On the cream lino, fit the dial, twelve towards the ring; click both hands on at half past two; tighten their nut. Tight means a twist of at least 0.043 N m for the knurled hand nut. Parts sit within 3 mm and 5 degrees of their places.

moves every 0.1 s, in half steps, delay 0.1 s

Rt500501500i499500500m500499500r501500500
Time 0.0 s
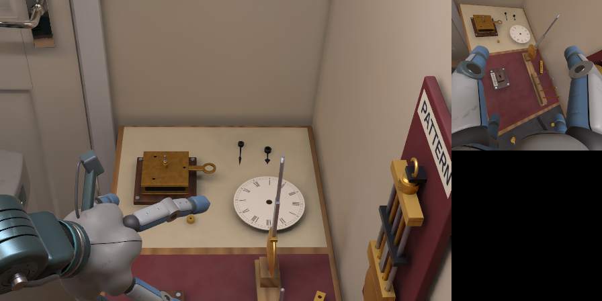C544 R480675383545573551559519422161t500407658i593500658m500593658r407500658e398622378

R503504510493496496500t500504501i493500502m500493502r507500502
R508512527482488488500t500517505i473500507m500473507r527500507
R512520549468476482500t500507502i490500503m500490503r510500503
R517528568456466475500t500518503i472500504m500472504r528500504
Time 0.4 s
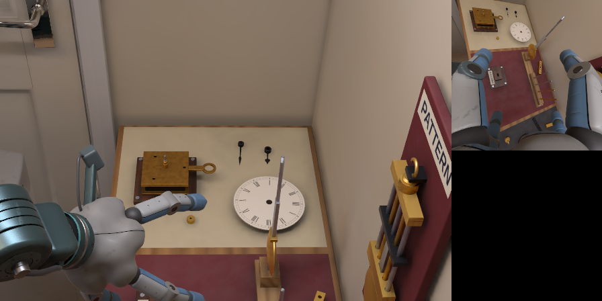C544 R481677386546575548565509424145t500416661i580500662m500580662r420500662e396621381

R519536582447460473500t500500499i500500499m500500499r500500499
R515540591442454473500t500511501i482500501m500482501r518500501
R514542594443452474500t500486496i521500494m500521494r479500494
R513544596446450478500
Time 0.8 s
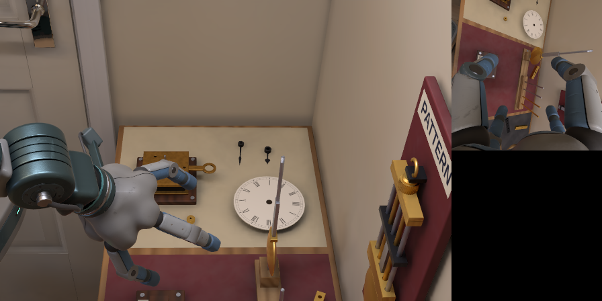C544 R485685404548581533583470452123t500425661i567500663m500567663r433500663e388618393

R509544599449448481500
R506546602454446484500
R502548603459446487500
R499548606463444487500
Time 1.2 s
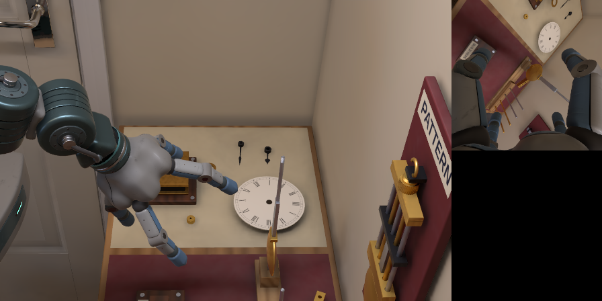C544 R486695424549584522586450500159t500411658i588500658m500588658r412500658e386618396

R495548607470444490500
R489550607479446491500
R490552605484448494500
R496554605484448496500
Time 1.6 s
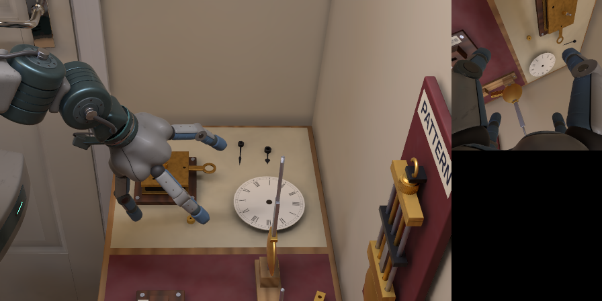C544 R485706447546585524573448544160t500411658i589500657m500589657r411500657e397618398

R514556602484450500500
R537558595483452507500
R563556578481462514500
R587552559478474519500e626542587
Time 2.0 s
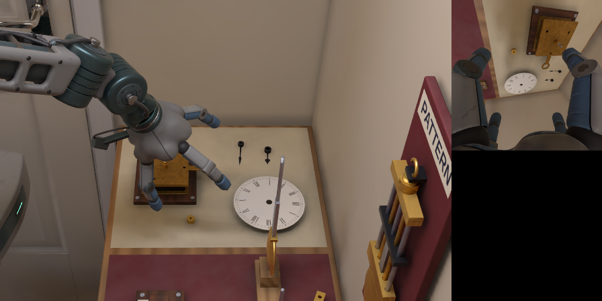C544 R489718468534590528553457573160t500411658i589500657m500589657r411500657e416619411

R604546537477484523500e632552584
R613540518476494525500e633560581
R615536511476498525500
R612534508476500525500
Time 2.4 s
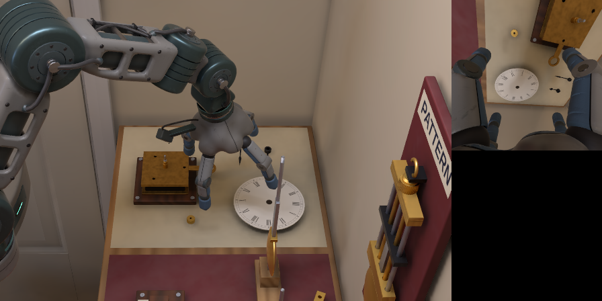C544 R511728475514598514550481584160t500411658i589500657m500589657r411500657e444629430

R593536505481502520500
R568542504485502513500
R538544502491502507500
R515544500
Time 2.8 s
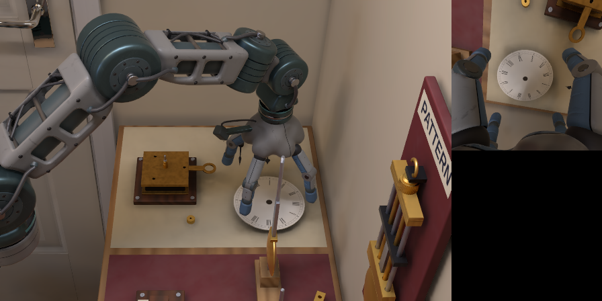C544 R528736475500600501551500586160t500411658i589500657m500589657r411500657e466644444

R504534499499500498500
R500514500
hold
hold
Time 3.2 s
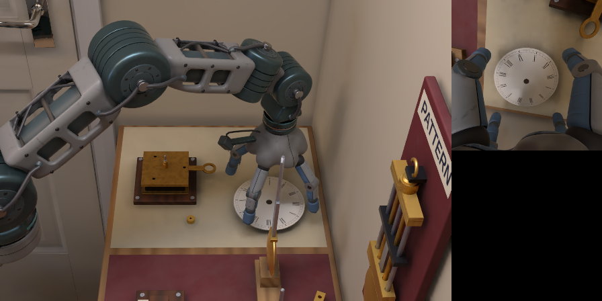C544 R529742476499600500552500586160t500411658i589500657m500589657r411500657e470648446

hold
hold
R499522498
R499542498
R498550499
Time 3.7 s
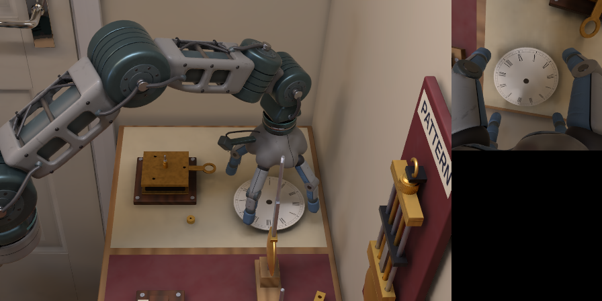C544 R529743475500600500552500586160t500411658i589500657m500589657r411500657e470649446

R498542499
R498524499
R499508498
hold
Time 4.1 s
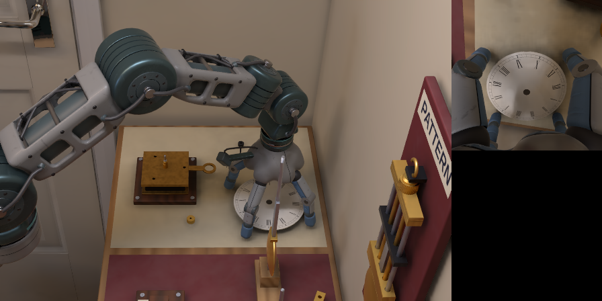C544 R528752475500600500552500586160t500411658i589500657m500589657r411500657e472652447

hold
Rt500512500i488500500m500488500r512500500
hold
Rt500511500i489500500m500489500r511500500
Rt500511500i489500500m500489500r511500500
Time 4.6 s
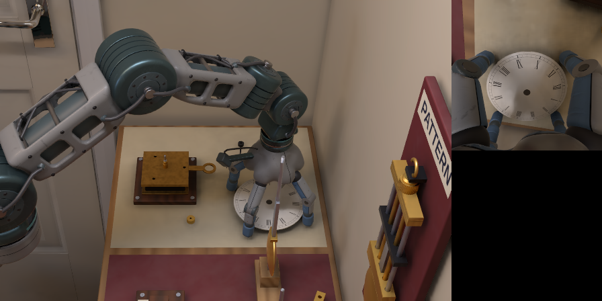C544 R528752475500600500552500586142t500420658i581500658m500581658r419500658e472652447

Rt500502501i497500501m500496501r503500501
Rt500507501i488500502m500487502r512500502
Rt500513501i478500502m500477502r522500502
Rt500516501i474500501m500474501r526500501
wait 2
R500492500
R500480500
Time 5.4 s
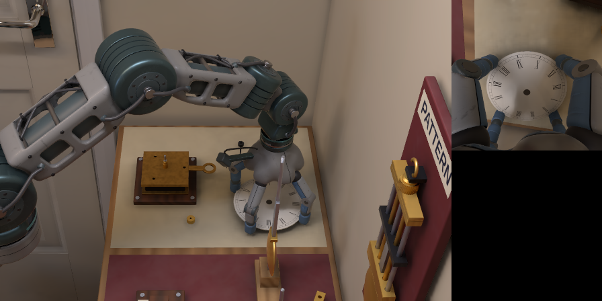C544 R528752475500600500552500586132t500425658i575500658m500576658r425500658e472652447

R500460500
R498442501500502500500
R488420503500514500500
R473410508500530500500
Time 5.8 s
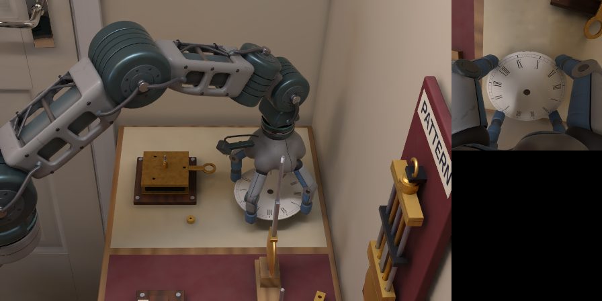C544 R528742475500600500553500585132t500425658i575500658m500576658r425500658e470649446

R450426516500554500500e456454490
R432454523498574501500
R424478525500584500500
R420492527501588502500
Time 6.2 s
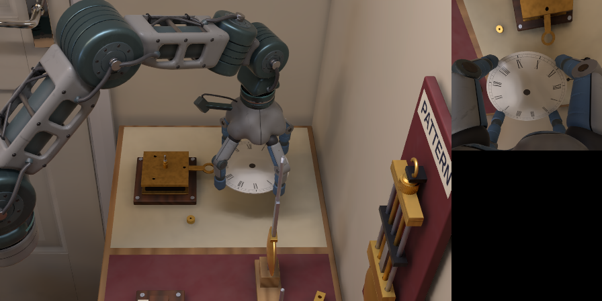C544 R517729479501600500584500554132t500425658i575500658m500576658r425500658e460639444

R420498525501590502500
R420500527501590502500
R420500527500590500500
R420498527500590500500
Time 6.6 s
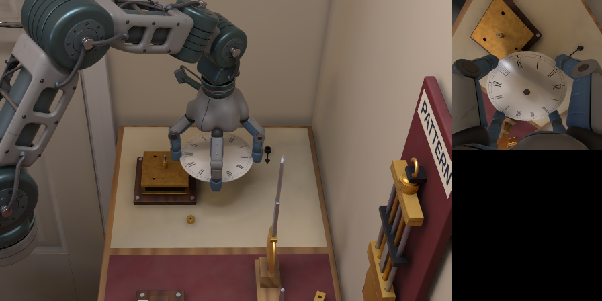C544 R500729485501600500600499491132t500425658i575500658m500576658r425500658e451631444

R420498525501590502500
R422500524501588502500
R431506521501580502500
R443512518500566500500
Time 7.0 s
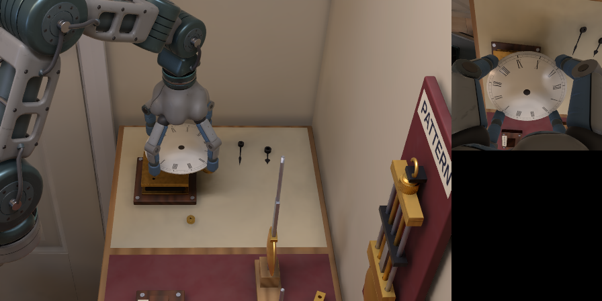C544 R483729490500600500574499433132t500425658i575500658m500576658r425500658e442626445

R466522512500538500500
R489530505
R500522500501502502500
R501508498
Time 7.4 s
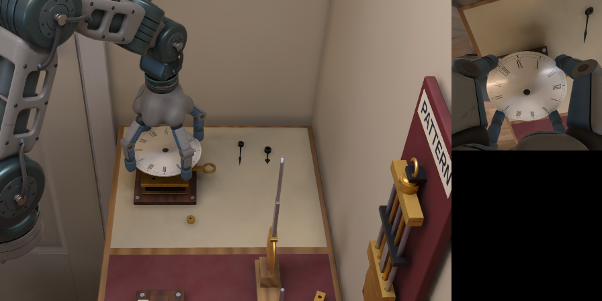C544 R477734492500600500556499417132t500425658i575500658m500576658r425500658e440626447

hold
hold
R500504500e501506496
R498510499502498499500
